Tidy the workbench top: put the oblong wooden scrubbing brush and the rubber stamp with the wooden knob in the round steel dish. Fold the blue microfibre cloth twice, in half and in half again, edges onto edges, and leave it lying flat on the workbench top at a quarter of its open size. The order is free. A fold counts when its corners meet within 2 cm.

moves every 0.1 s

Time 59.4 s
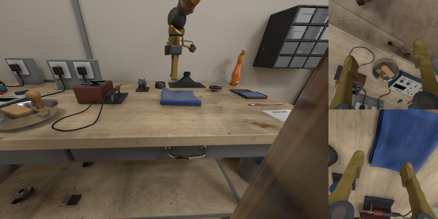C526 R512522385500600500503500400072e551430329 L429490277500600499434500425100e452404207

R559472495500500499524e533495494
R554475496500500499520
R543480496
R531486497
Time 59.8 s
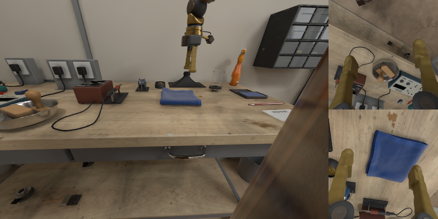C526 R528515384499600500503500400100e566425324 L429490277500600500434500425100e452404207

R518492498
hold
hold
hold
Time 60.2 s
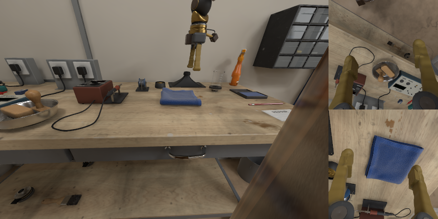C526 R531513384500600500503500400100e569424323 L429490277500600500434500425100e452404206

hold
hold
hold
hold
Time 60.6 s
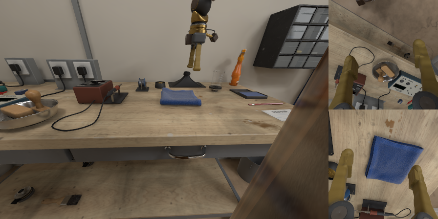C526 R531514384500600500503500400100e569424323 L429490277500600500434500425100e452404206

hold
hold
hold
hold
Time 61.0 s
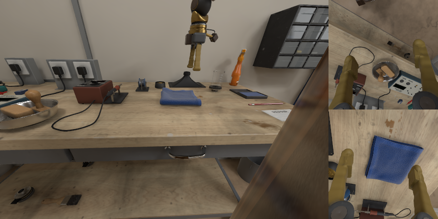C526 R531514384500600500503500400100e569424323 L429490277500600500434500425100e452404206

done
